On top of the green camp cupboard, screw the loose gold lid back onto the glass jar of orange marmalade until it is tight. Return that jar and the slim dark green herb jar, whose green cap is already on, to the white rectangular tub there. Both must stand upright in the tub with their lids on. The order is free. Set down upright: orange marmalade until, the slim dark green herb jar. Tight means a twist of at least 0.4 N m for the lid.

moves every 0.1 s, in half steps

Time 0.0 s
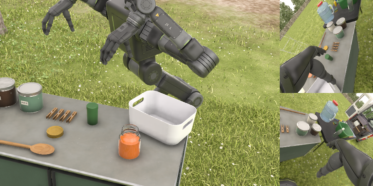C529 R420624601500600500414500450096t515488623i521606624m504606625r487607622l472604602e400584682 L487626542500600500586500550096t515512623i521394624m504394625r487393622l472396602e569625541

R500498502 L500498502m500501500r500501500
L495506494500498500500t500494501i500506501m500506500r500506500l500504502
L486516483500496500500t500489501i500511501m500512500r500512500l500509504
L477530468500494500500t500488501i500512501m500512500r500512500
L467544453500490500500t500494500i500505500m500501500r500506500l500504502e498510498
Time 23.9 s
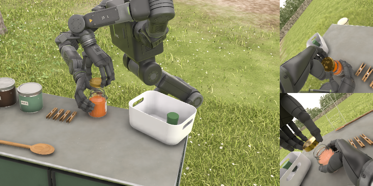C529 R471669529580534450447500415065t515506625i521586625m504587626r488587622l473583609e418656648 L470647529500600500421500561054t515489624i521421625m504420625r488426621l473410609e524575543

hold
hold
L500508502500500498500
L500518500
L500524500
L500524500
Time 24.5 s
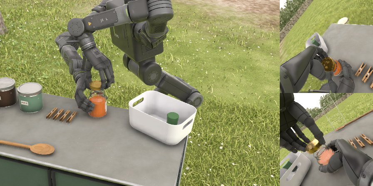C529 R471669529580534450447500415065t515506625i521586625m504587626r488587622l473583609e418656648 L470650529501600500421500561054t515489624i521421625m504420625r488426621l472410609e523576543

L500522502
L500518502
L500514502
L500508502
L500506504
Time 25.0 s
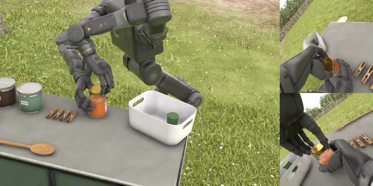C529 R471669529580534450447500415065t515506625i521586625m504587626r488587622l473583609e418656648 L470655528501600500421500561054t515489624i521421625m504420625r488426621l473410609e521578542

hold
hold
L500498502
L502500502
L502502502
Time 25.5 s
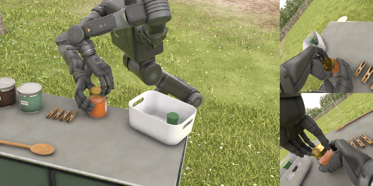C529 R471669529580534450447500415065t516507625i521586625m504587626r488587622l473583609e418656648 L470656529500600500421500561054t515489624i521421625m504420625r488426621l472410609e521578542

hold
hold
L500500502500512500500t501480498i499510499m500506499r500502500l500501500
L500500502500532500500t501479497
L500500502498556500500t501478497i500511499m500507499r500502500
L498500502500578500500t500478497r500502500l500502501
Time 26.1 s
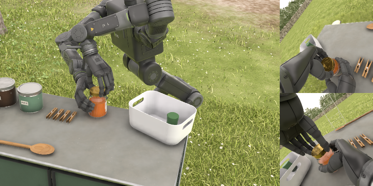C529 R471669529580534450447500415065t516506625i521586625m504587626r488587622l473583609e418656648 L470656529500600500436500577053t516489624i521422625m504420625r488427622l473411609e525578541

L498502504500592500500
L500500504500598500500
L500500504498576500500l500499500
L500500504498538500500
hold
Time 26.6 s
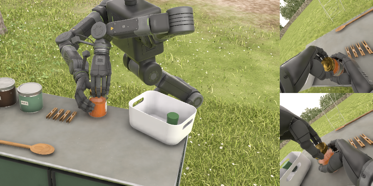C529 R471669529580534450447500415065t516506625i521586625m504587626r488587622l473583609e418656648 L469656529500600500498500600053t516489624i521422625m504420625r488427622l473412610e543586539

L498500502500502500500
Rt498514499 Lt498478497
hold
Le507522491
Le508544481
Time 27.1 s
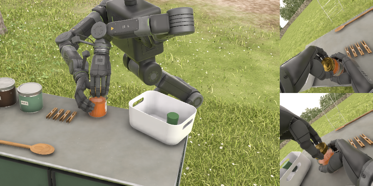C529 R471669529580534450447500415065t515506625i521586625m504587626r488587622l473583609e418657648 L469656529500600500498500600053t516489624i521422625m504420625r488427622l473412610e543588538

Le510556477
Le508554479
Le506552481
Le504550483
Le504546485
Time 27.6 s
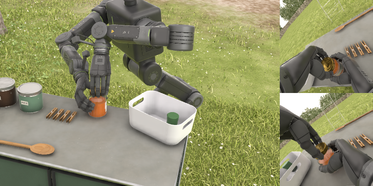C529 R471669529580534450447500415065t515506625i521586625m504587626r488587622l473583609e418657648 L469656529500600500499500600053t516489624i521422625m504420625r488427622l473412610e544601533

L502500502e501538490
Le503534492
hold
hold
Lt498478497i499511499m501507499
hold
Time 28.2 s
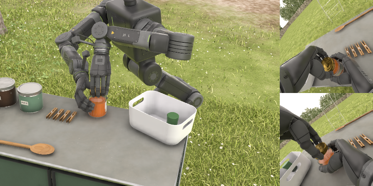C529 R470669529580534450447500415065t515507624i521586625m504587626r488587622l473583609e418657648 L469656529500600500498500600053t516489624i521422625m504420625r488427622l473412610e544607532

hold
Rt499519499i499490500m500495499r501497500 L502500502500538500500t498473495i499514498m501509498
Rt501534494i499482498m500491498r501495500 L502500504500576500500t500459489i499522495m501513497r501503499
Rt502549486i499473496m500486497r501493500 L504500504500592500500t502452484i499526493m501515496r501504499l499500500
Rt502549486r500493500 L502502504498594500500t502451484i499527493m500516496r501507498l500501500
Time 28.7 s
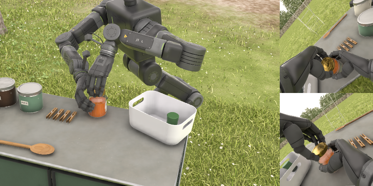C529 R471669529580534450447500415063t516508624i520586625m504586625r488587622l473583609e418657648 L469656530500600500548499588052t516488624i521422625m504420625r488427622l472413610e556617534

Rt502549485i500472495m501485497l500499500 L503502506498594500500
Ri500471495 L503502506500594500500l500498500e553570529
L504502504500592502500m501517496
L506502501500592502500
L506502501500594500500
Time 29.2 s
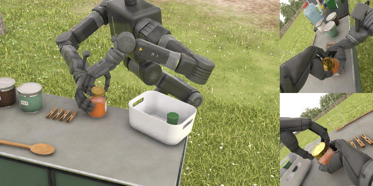C529 R471669529580534450447500415062t516508624i521586625m504586625r488587622l473582609e418657648 L470656531500600500597500522052t516488624i521422625m504420625r488428621l472412610e567633540

L504502502500594500500t501452483l500501500
L504502502500596500500
L504502500500594500500
L504502500500592500500
L504500500500594500500i499528493l500501500
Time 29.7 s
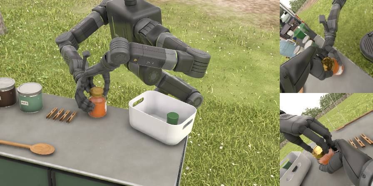C529 R471669529580534450447500415062t516508624i521586625m504586625r488587622l473582609e418657648 L470657531500600500581501442052t515487624i521422625m504420625r488427621l472413610e561624536

L504500500500594500500e441434474
L504500498500594500500
L504500498500594500500
L502500498498590500500
L502500500498570500500
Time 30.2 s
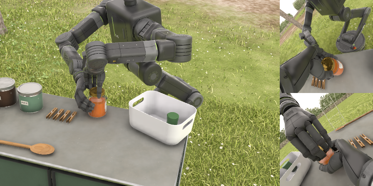C529 R470669529580534450447500415062t516508624i521586625m505586625r488587622l473582609e418657648 L471657530499600501512501401052t515487624i522422626m504420625r488427621l472414610e543608531

L502500500500550498500
L502500500500540498500
L502500500498538500500
L502500500498536500500
L502500500500536500500
